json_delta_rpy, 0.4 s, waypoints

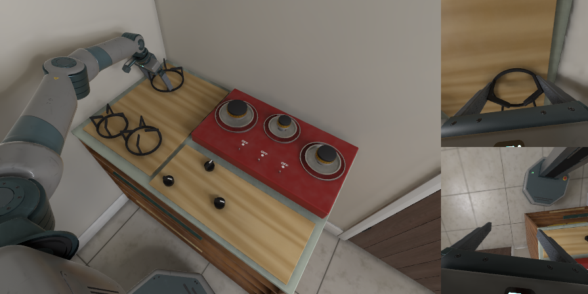R 360 -355 297, -1 0 -100, 0 100 0, 128. L 610 824 38, 29 9 -95, -28 96 0, 121. Base. Camera 256 -64 827, 36 43 -83, 77 -64 0

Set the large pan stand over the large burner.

{"right": {"position": {"x": -0.2, "y": -0.2, "z": 0.0}, "rotation": {"roll": 0.1, "pitch": -0.3, "yaw": -0.1}}, "left": {"position": {"x": 7.5, "y": -45.2, "z": 31.6}, "rotation": {"roll": 0.1, "pitch": -0.1, "yaw": -0.5}, "grip": 0.84}, "base": {"forward": 0.1, "left": 0.0, "turn_left": 0.0}}
